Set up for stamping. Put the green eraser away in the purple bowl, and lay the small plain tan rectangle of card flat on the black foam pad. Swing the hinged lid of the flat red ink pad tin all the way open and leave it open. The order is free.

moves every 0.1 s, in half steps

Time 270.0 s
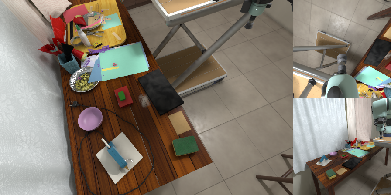C563 R581589361514599503444510418040e537481422

R501498501
R492506494496494501500
R480520481490484504500e512508495
R471530469486476505500e516514491
R466534463484470506500
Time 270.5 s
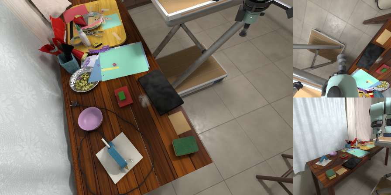C563 R576595355511599497456502410040e539483421

R460538460483468508500
R460540460480468508500
R460540460480468508500
R462538462481468506500
R460540460481468506500
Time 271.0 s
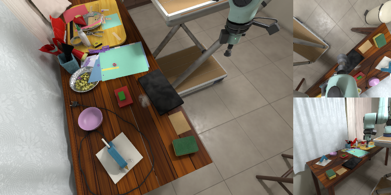C563 R565606344508598482487484402040e538489415

R463540460480468508500
R463540460480468508500
R462540462481468506500
R459544459483476505500
R456548456487488504500
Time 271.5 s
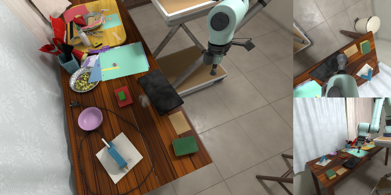C563 R554619332508595469514468406040e539497407

R452554451493500501500
R447562443497508500500
R444566443497510500500
R444570443497512500500
R447572443497514500500
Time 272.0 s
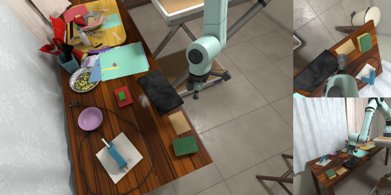C563 R539638316505594466507466406040e534515394

R447574446497512500500
R454576453503510500500e451588461
R462578459514506501500
R470566471518502502500
R482546484515502502500
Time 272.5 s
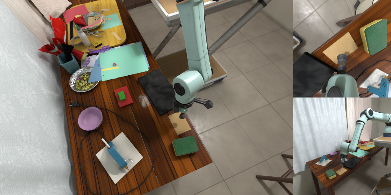C563 R528658304502597475501475403040e519541384

R495524494
R497508500503500500500
hold
hold
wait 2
R503496503
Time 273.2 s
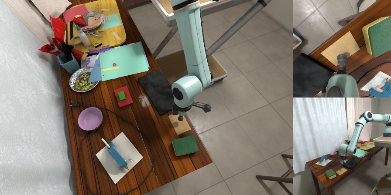C563 R527660304502598478501478402040e516547383

R504494504
hold
hold
hold
R500510500504500502460
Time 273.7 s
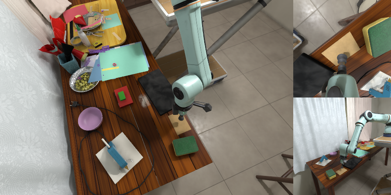C563 R528660304502598478501478402040e517546383

R500524497510500502500
R499532496514500501500
R499532496514500501500
R499526496511502500500
R499516499508502500500
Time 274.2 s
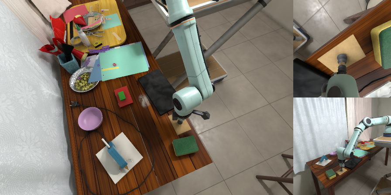C563 R527669302501600490500490400000e515561382

R499508501
R500498503
R501480501493498501500
R500460503486498499500
R494436514479498498500
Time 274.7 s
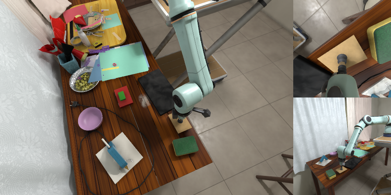C563 R527663303501599484501484401000e515556382

R485424531475498499500
R474440557479496501500
R463466578486496502500
R457484589490496504500
R457494592493494504500
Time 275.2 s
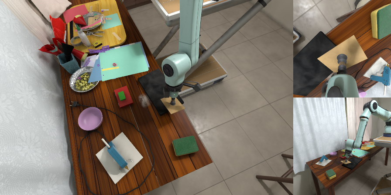C563 R518652322501595469505469405000e524527388

R456498590498494504500
R456500590507496505500
R460508583513496505500
R465516574515496505500
R477524549518496502500
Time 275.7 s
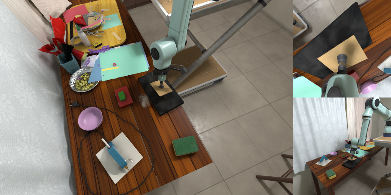C563 R507655344499597477511477403000e527520391

R491528525517496501500
R497518508
hold
hold
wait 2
R501500501
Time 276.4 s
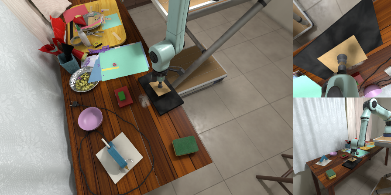C563 R506658346499598482512483402000e521522390

R500502500
hold
R500500500
hold
hold
R500518503510500499500
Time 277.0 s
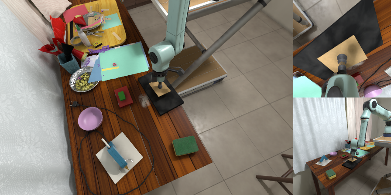C563 R506659346499599483512484402000e521523389

R498536504520500498500e420530487
R497534503520500498500
R500522503513500499530
R501510501507500499500
hold
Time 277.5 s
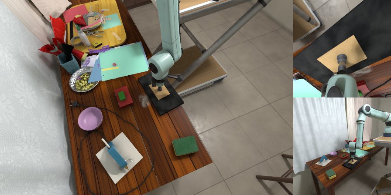C563 R505666346500600497512497401040e506529387

hold
hold
hold
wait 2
R500480503494508500500
R499458501486518499500
